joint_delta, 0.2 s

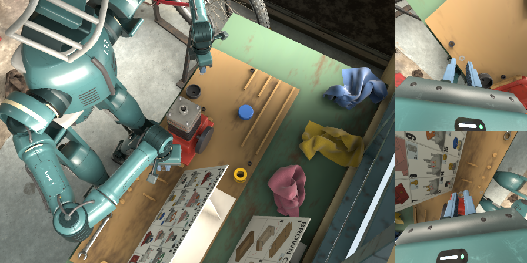R joints 93 35 -89 115 -87 92 -39, 386 -102 197, 0 -1 -100, -88 -48 0, 15. L joints 87 86 -114 134 70 -71 95, 279 329 59, 0 0 -100, 70 -72 0, 25. Torso joints 385. Base. Camera 750 -527 1696, -20 35 -91, 87 48 -1

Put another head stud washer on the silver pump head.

R538390521432541518545485 L500501500500501500499500 B500500500
